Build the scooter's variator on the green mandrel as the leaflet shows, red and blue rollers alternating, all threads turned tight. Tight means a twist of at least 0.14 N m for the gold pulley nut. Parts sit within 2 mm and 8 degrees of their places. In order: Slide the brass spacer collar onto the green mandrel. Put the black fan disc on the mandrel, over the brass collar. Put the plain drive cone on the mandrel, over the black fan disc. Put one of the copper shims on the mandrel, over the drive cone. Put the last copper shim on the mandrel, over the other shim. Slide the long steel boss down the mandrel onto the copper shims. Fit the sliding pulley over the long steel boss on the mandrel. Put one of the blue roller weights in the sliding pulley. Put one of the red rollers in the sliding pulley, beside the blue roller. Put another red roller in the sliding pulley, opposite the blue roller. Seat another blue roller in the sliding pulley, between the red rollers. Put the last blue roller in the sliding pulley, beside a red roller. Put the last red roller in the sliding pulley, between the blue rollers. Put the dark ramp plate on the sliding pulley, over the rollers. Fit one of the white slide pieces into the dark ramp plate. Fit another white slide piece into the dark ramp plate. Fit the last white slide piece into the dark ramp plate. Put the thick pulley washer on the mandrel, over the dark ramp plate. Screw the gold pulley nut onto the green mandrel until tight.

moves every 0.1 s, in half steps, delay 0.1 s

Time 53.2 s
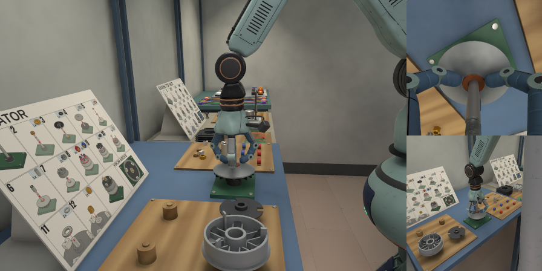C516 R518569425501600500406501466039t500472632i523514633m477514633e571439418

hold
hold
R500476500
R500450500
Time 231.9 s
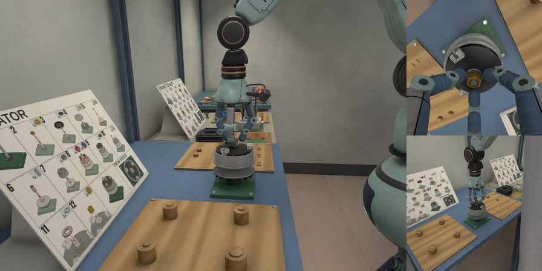C516 R518550425499600500410499455028t500478647i519511647m481511647e584431416

R500500500503392500500
R500500500501394499500
R500500500501394499500
R500500500501394499500
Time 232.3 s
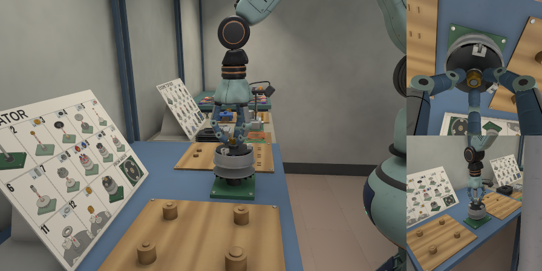C516 R518550425498600500471500404028t500478647i519511647m481511647e584431416

R500500500501392499500
R500500500503392500500
R500500500503392500500
R500500500503392497500
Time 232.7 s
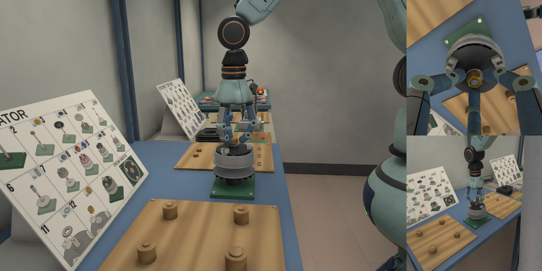C516 R518550425498600501559501419028t500478647i519511647m481511647e584430416

R500500500503394497500
R500500500501402499500t500506500i496498500m504497500
R500500500500438500500
Rt500506500i495497500m504497500
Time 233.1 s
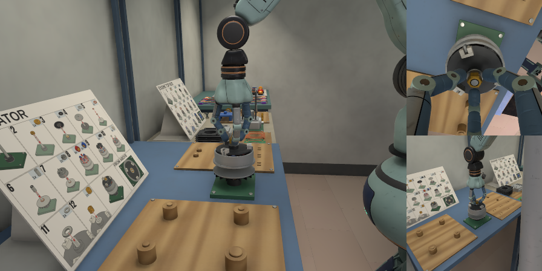C516 R518550425499600501593501464022t500482647i517510647m483509647e584431416

Rt500505500i495497500m505498500
Rt500501500i498499500m502499500
R501500499500502500500t500506497i494496497m506497497
R501502499500510500500t500510494i488493492m511494493
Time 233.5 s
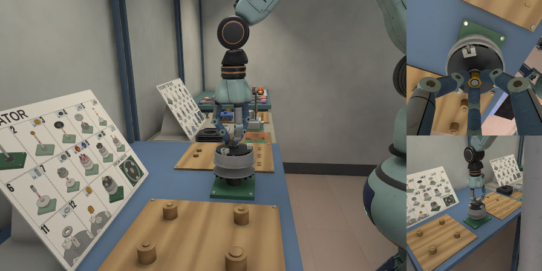C516 R518550425499600501593502463015t500485647i514508647m487508646e584431416

R500502500500546500500t500511494i487493492m512493493
R500500500499584501500t500512494i486493492m512493493
R500498500499602501500t500512494i485492491m513492492
R500498500499608501500m513491492
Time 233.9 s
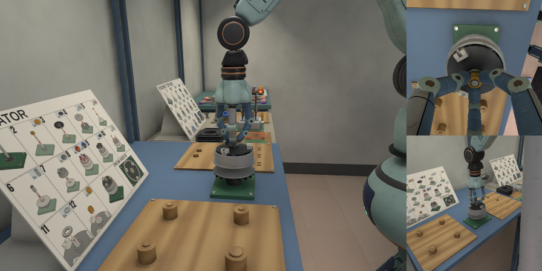C516 R518550425499600501562502421014t500486646i514507646m488508646e584431416

R501500499499608501500t500514493i483491490m515490491
R501498499499610501500t500516492i481490488m517489489
R501498499499606501500t500517491i480490487m518489488
R501500499499606501500i480490488
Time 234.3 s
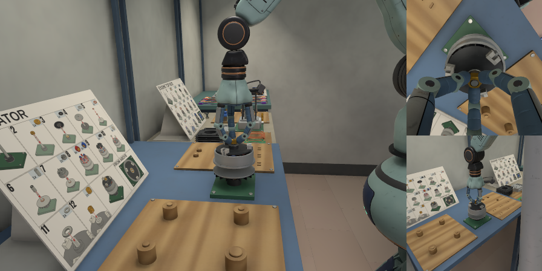C516 R518550425498600501476501403013t500486646i513507645m488507646e584431416

R501498499497606503500
R499498499496608501500
R499498499497608500500
R499498499499608501500
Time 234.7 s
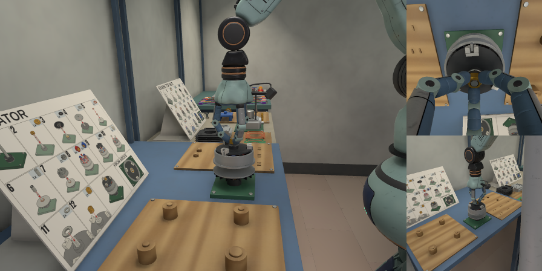C516 R518550425499600501412499452013t500486646i513507646m487507646e584431416

R499498499499608501500
R499498499499606501500
R499498499499608501500
R499498499497606503500
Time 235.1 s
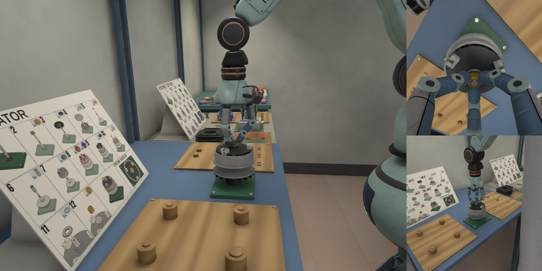C516 R519551425499600501402499520013t500486646i513507646m487507646e583431416

R499498499497608503500
R499498499499608501500
R499498499499606501500
R499498499500606503500
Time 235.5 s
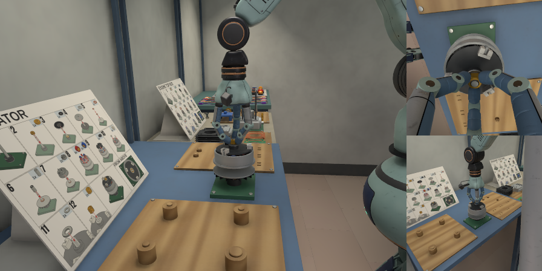C516 R519551425499600501447499585013t500486646i513508646m487507646e583431416

R497498500500608503500m518488488
R499498501499610501500
R499498501497608503500
R500500500499608501500
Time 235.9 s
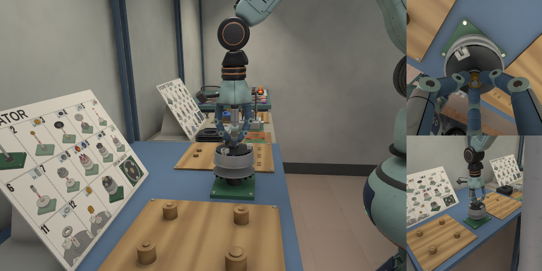C516 R518551425499600501526500597013t500486646i513508646m487507646e584431416

R500498500499606501500
R500498500499600501500
R500498500499562501500
R500498500500524500500
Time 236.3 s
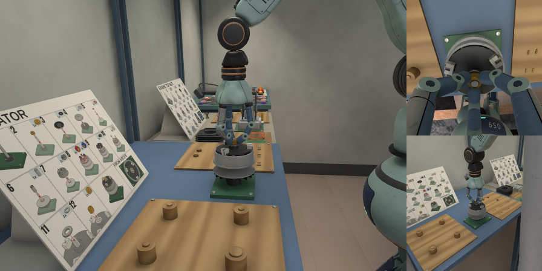C516 R518551425498600500580501560013t500486646i513508646m487507646e584431416

Rt500513493i484490490m514489491
Rt500511494i487492492m511491493
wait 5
Rt500506498i493496497m506495497
R500498500500498500500t500501500i499500500m501500500
